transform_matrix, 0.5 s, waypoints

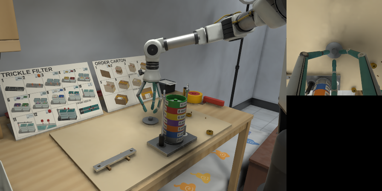R 452 -460 899, 0 0 -100, -87 -50 0, 36, tips 0 -25 199, 21 12 199, -21 12 199. Base. Camera 204 441 1301, 29 -90 -33, -95 -31 2
matrix: 0.500 -0.866 -0.003 0.452 -0.866 -0.500 0.002 -0.460 -0.003 0.002 -1.000 0.899; gripper: 0.036; thumb: 0.000 -0.025 0.199; index: 0.021 0.012 0.199; middle: -0.021 0.012 0.199
base: 0.000 0.000 0.000

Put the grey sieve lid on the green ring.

matrix: 0.501 -0.866 -0.004 0.452 -0.866 -0.501 0.002 -0.459 -0.003 0.002 -1.000 0.857; gripper: 0.027; thumb: 0.000 -0.021 0.199; index: 0.017 0.010 0.199; middle: -0.017 0.010 0.199
